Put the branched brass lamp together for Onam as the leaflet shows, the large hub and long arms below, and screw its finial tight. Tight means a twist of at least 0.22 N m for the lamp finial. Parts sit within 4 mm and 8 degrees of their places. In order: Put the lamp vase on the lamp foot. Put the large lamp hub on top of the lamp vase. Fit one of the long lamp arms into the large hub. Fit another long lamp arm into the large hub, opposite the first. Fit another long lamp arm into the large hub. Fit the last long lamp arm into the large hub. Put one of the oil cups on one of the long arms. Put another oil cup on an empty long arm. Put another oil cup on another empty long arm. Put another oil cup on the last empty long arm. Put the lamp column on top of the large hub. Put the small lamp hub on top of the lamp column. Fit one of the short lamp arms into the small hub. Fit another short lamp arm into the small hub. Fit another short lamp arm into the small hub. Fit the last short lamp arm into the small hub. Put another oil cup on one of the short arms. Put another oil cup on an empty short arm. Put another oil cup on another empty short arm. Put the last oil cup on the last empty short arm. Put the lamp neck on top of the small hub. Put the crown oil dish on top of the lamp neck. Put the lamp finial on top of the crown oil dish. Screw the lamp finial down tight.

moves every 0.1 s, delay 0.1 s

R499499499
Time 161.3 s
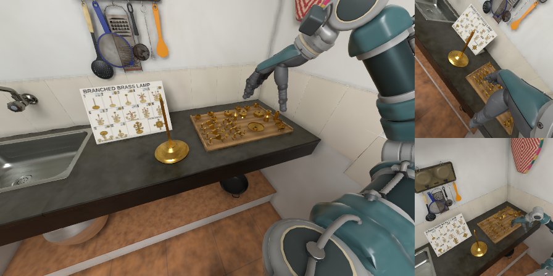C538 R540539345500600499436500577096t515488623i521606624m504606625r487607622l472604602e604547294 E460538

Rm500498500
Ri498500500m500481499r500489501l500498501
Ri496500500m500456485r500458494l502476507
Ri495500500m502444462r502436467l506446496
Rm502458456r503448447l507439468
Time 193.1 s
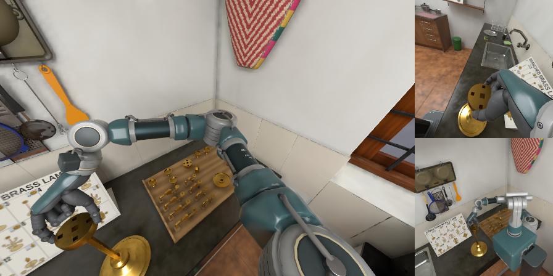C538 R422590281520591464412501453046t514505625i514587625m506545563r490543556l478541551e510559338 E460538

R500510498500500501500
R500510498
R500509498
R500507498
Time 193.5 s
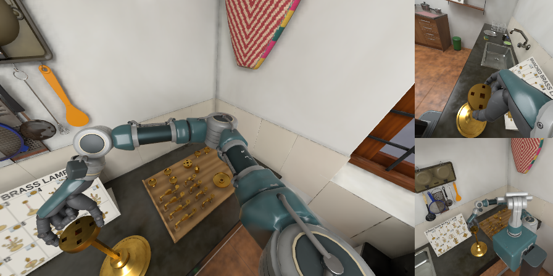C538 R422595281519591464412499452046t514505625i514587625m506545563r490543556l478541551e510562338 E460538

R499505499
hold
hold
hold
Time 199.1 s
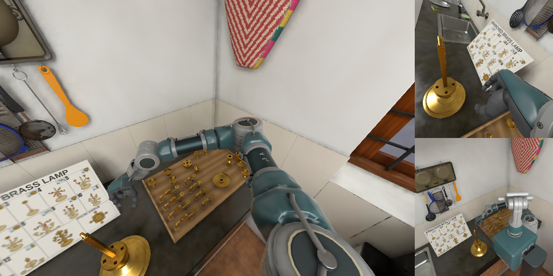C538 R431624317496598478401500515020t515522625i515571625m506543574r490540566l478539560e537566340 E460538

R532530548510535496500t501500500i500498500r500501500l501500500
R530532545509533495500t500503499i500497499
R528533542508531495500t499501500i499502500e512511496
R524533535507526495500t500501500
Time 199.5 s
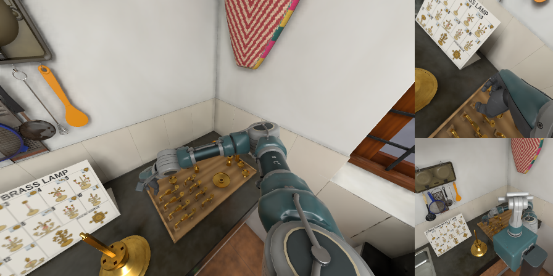C538 R444637336496600492418501558015t515525624i515567625m506543574r490541566l479539560e546571338 E460538

R519533528506522495500
R513531519504517496500
R507527511503512497500
R503520504502507498500
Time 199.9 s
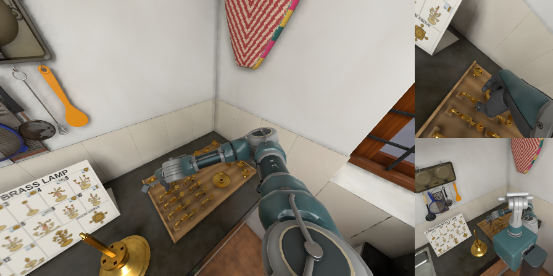C538 R450649345500600499435501576016t515525624i515568625m506544574r490541566l479539560e546576337 E460538

R501514500
R500508498
R500504499
R500501499
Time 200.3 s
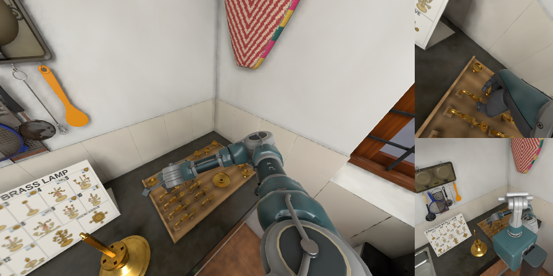C538 R450653346501600500437501578016t515525624i515568625m506544574r490541566l479539560e545578336 E460538

hold
hold
R500506498t500504500i500497500
R500512498
R500517498t500504500i500496500
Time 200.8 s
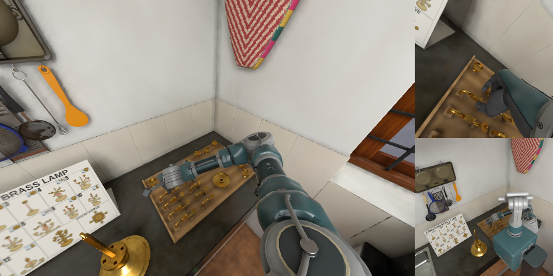C538 R451656346501600500437501578012t515527624i515566625m506543574r490541566l479539560e544580336 E460538

R500515499t500504500i500496500
R500510499500501500500
R500503498t499503500i500496500
Rt499503500i500496500
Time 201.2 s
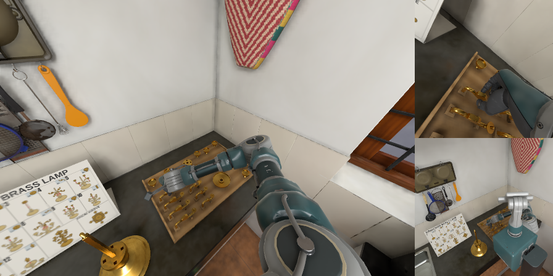C538 R451660346501600500438501578007t515531624i515563625m506543574r490541566l479539560e543582336 E460538

Rt500503500
Rt500504500i500496500
Rt500504500i500496500
Rt500504500i500496500
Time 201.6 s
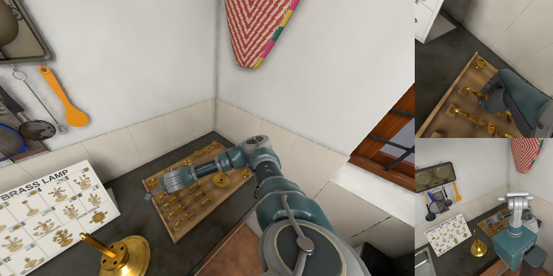C538 R451660346501600500438501578001t515535624i516558626m506543574r490541566l479539560e543582336 E460538

Rt500501500i500499500
Rt501506498i501493498m500500499r500500499l500500499
Rt501512496i502487495m500500497r500500497l500500497
Rt502516494i503484493l501500497
Rm500500497r500500497
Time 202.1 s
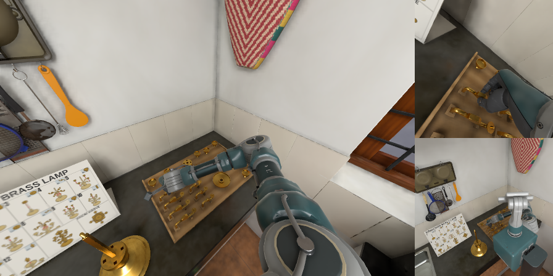C538 R451660346501600500438501578000t515536624i516556625m506544572r490541565l479539558e543582336 E460538

Rt502516494i503485494m500500497r500500497l501501497
R500495498m500500497
R500487498m500500497r500500497e501492502
R498472498500494500500t501515495i502484494m500500497r500500497l500500498e506482504
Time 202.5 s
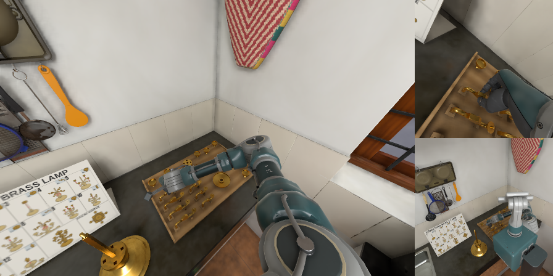C538 R451660346501600500438501578000t516537624i517557625m506544569r490540562l479540555e544582336 E460538

R497456497500485500500e512474504
R492446492500475500500m500500497r500501497l500500498e514468504
R486443486500467500500e509466504
R477449480500463501500e498471504
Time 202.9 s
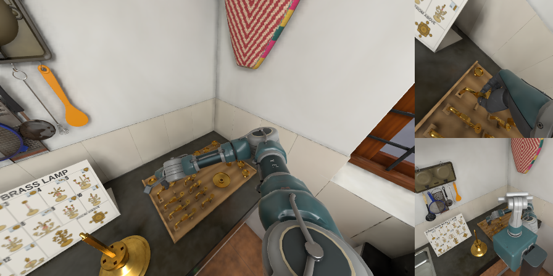C538 R449645345501600500424501565000t515537624i517556625m506544566r490540559l479540553e547573337 E460538

R470458475500461501500m500501498r500501498l500501499e486477505
R465468470500460501500e477481506
R463477468500460501500
R462483467500461501500r499501499l500501499
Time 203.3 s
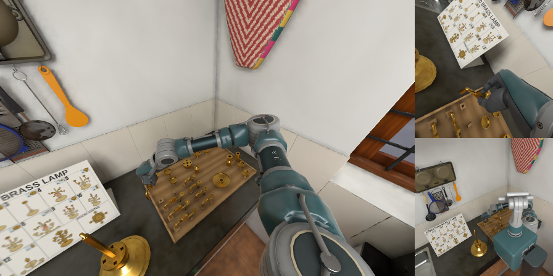C538 R436626334499600500401499511000t515537624i517556625m506545563r490542556l478541551e539561340 E460538

R462489467500461500500
R462492467500460500500
R463495466500460501500
R464495465499460501500
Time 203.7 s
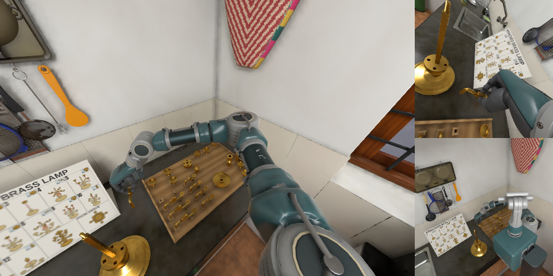C538 R420622322500600499410499457000t515537624i517556625m506545563r490543556l478542551e519564339 E460538

R465495464499461501500
R466494462499461501500e439508481
R469495460500461501500e435505475
R472493458500460501500t503515495e436502469
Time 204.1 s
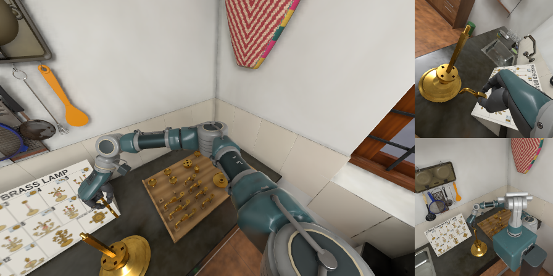C538 R407620307499600497446497416000t515537624i517556625m506545563r490543556l478542551e495568332 E460538

R477494454500460500500e437500463
R485494451500461500500e444498462
R495494448500462500500e454497464
R506496447500463500500e465498469
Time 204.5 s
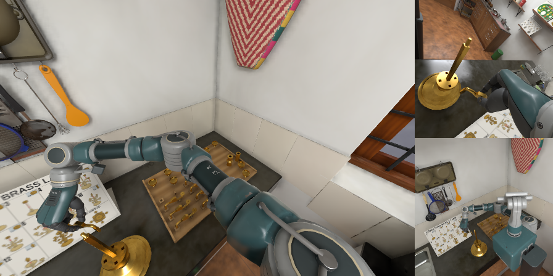C538 R399618289501600496498496400000t515537624i517556625m506545563r490543556l478542551e474568318 E460538

R514498448499464500500e472499473
R516505456499467500500
R513517467500471500500
R511524481500478500500
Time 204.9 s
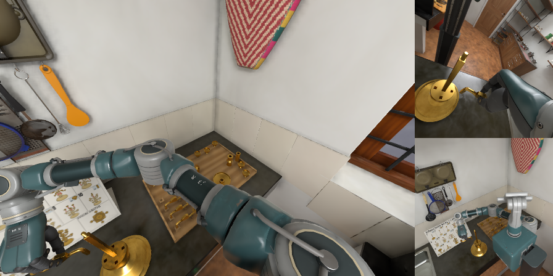C538 R403619270502600496546495411000t516537624i517556625m506545563r490543556l478542551e465569309 E460538

R511525495500487499500
R511520505500494499500
R511513508
R508506506
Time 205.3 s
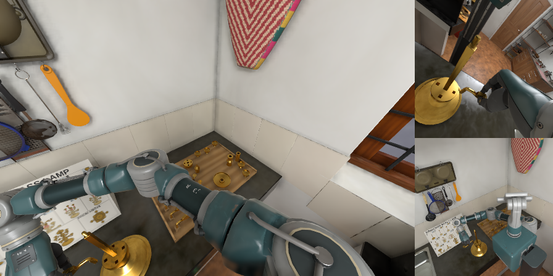C538 R407628268504600496560494420000t516537624i517556625m506545563r490543556l478542551e465574308 E460538

R505502503
hold
hold
hold
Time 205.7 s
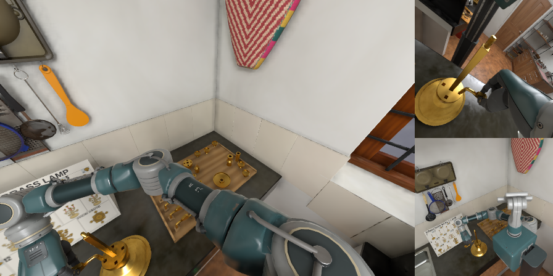C538 R409629270504600496560494420000t516537624i517556625m506545563r490543556l478542551e466574309 E460538

R502504499500502503500e503499505
R502509500500503505500
R503509500500502504500
R502506498500501502500
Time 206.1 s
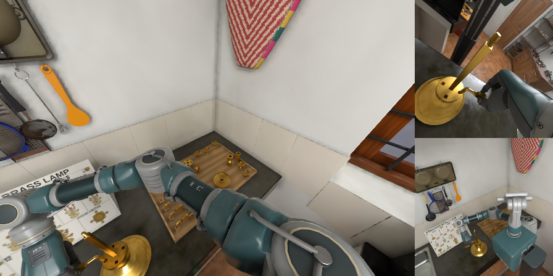C538 R409632270500600496558497419000t516537624i517556625m506545563r490543556l478542551e468575311 E460538

R501504497
R501503497
R501502496
R501502497
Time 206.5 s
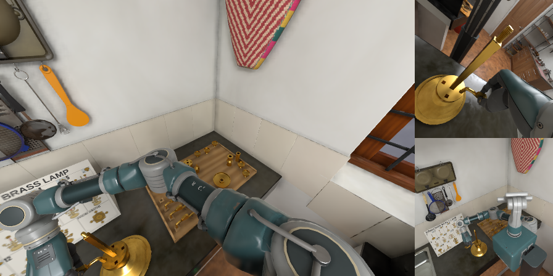C538 R409634269499600496558498419000t516537624i517556625m506545563r490543556l478542551e469576311 E460538

R501504499
R502504501
R502503500
hold
